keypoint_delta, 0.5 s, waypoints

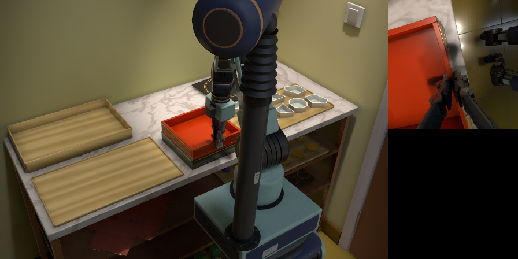R 91 928 1245, -2 100 2, 56 2 -83, 7. Base. Camera 1830, 0 58 82, 100 -1 0

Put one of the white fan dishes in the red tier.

R500500500492500513509501488 B500500500
